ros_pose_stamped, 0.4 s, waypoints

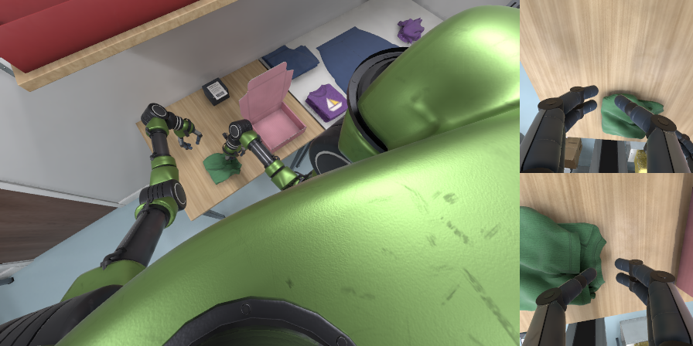R 458 -141 855, 7 -12 -99, 1 -99 12, 26, tips 0 -22 146, 12 20 146, -12 21 146. L 608 16 912, -14 7 -99, -8 -100 -6, 23, tips 0 20 145, 12 -20 146, -12 -20 146. Base. Camera 77 -30 1700, 26 -18 -95, -56 -83 0
right_pose: {position: {x: 0.4577, y: -0.1408, z: 0.8547}, orientation: {x: 0.998, y: 0.008, z: 0.035, w: 0.059}}
right_gripper: {position: 0.0258}
right_thumb: {thumb_x: 0.0000, thumb_y: -0.0224, thumb_z: 0.1456}
right_index: {index_x: 0.0115, index_y: 0.0203, index_z: 0.1464}
right_middle: {middle_x: -0.0115, middle_y: 0.0207, middle_z: 0.1465}
left_pose: {position: {x: 0.6081, y: 0.0159, z: 0.9116}, orientation: {x: -0.996, y: 0.036, z: 0.071, w: 0.032}}
left_gripper: {position: 0.0231}
left_thumb: {thumb_x: 0.0000, thumb_y: 0.0202, thumb_z: 0.1445}
left_index: {index_x: 0.0115, index_y: -0.0197, index_z: 0.1462}
left_middle: {middle_x: -0.0115, middle_y: -0.0203, middle_z: 0.1459}
base: {forward: 0.0000, left: 0.0000, turn_left: 0.000}

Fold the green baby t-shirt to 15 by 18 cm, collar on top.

right_pose: {position: {x: 0.3974, y: -0.1025, z: 0.8878}, orientation: {x: 0.994, y: 0.002, z: 0.070, w: -0.089}}
right_gripper: {position: 0.0262}
right_thumb: {thumb_x: 0.0000, thumb_y: -0.0232, thumb_z: 0.1457}
right_index: {index_x: 0.0115, index_y: 0.0207, index_z: 0.1463}
right_middle: {middle_x: -0.0115, middle_y: 0.0217, middle_z: 0.1468}
left_pose: {position: {x: 0.5236, y: -0.1009, z: 0.8876}, orientation: {x: -0.994, y: 0.031, z: 0.056, w: 0.085}}
left_gripper: {position: 0.0256}
left_thumb: {thumb_x: 0.0000, thumb_y: 0.0218, thumb_z: 0.1460}
left_index: {index_x: 0.0115, index_y: -0.0207, index_z: 0.1462}
left_middle: {middle_x: -0.0115, middle_y: -0.0207, middle_z: 0.1461}
